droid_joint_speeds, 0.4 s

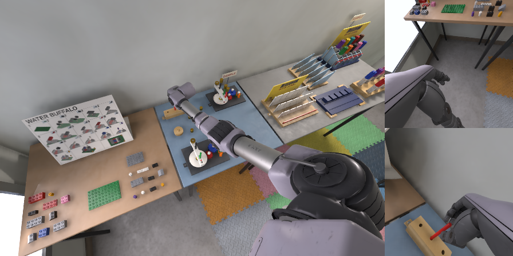R joints 39 18 42 12 -40 3, 671 -484 135, 10 -3 -99, 96 -26 10, 22, tips 15 28 125, 22 65 126, 5 66 126, -11 40 66, -27 38 59. L joints -62 26 133 20 -56 35, 77 287 92, -41 -34 -84, -86 -17 49, 96, tips 15 12 123, 26 -105 124, 5 -106 125, -16 -106 122, -40 -102 103. Torso joints 580. Base. Head -53 60. Camera 200 -53 895, 30 -40 -87, -80 -60 0

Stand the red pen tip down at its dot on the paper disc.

[0.03, 0.00, -0.04, 0.00, 0.02, -0.01, 0.85, 0.000, 0.014, -0.001, -0.001, -0.012, -0.001, 0.000, -0.011, 0.000, 0.000, 0.000, 0.000, 0.000, 0.000, 0.000, 0.00, 0.00, 0.00, 0.00, 0.00, 0.00, 0.00, 0.000, 0.000, 0.000, 0.000, 0.000, 0.000, 0.000, 0.000, 0.000, 0.000, 0.000, 0.000, 0.000, 0.000, 0.000, 0.000, 0.000, 0.000, 0.000, 0.00, 0.00]
